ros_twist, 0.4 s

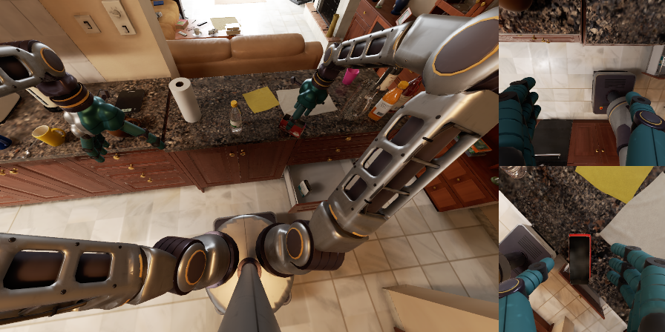R 667 -347 1018, 13 16 -98, 75 -66 -1, 129, tips 0 -80 232, 37 78 235, 0 77 234, -37 75 234. L 476 435 1138, 0 0 -100, 0 -100 0, 202, tips 0 120 232, 37 -117 234, 0 -117 234, -37 -117 234. Camera 38 -7 1715, 45 -6 -89, -12 -99 0

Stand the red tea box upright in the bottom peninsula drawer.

right_twist: {linear: {x: 0.002, y: 0.007, z: -0.125}, angular: {x: 0.00, y: -0.01, z: 0.02}}
right_gripper: {position: 0.117}
right_thumb: {thumb_x: 0.000, thumb_y: 0.010, thumb_z: 0.000}
right_index: {index_x: 0.000, index_y: -0.015, index_z: 0.000}
right_middle: {middle_x: 0.000, middle_y: -0.016, middle_z: 0.000}
right_ring: {ring_x: 0.000, ring_y: -0.018, ring_z: 0.000}
left_twist: {linear: {x: 0.000, y: 0.000, z: 0.000}, angular: {x: 0.00, y: 0.00, z: 0.00}}
left_gripper: {position: 0.202}
left_thumb: {thumb_x: 0.000, thumb_y: 0.000, thumb_z: 0.000}
left_index: {index_x: 0.000, index_y: 0.000, index_z: 0.000}
left_middle: {middle_x: 0.000, middle_y: 0.000, middle_z: 0.000}
left_ring: {ring_x: 0.000, ring_y: 0.000, ring_z: 0.000}
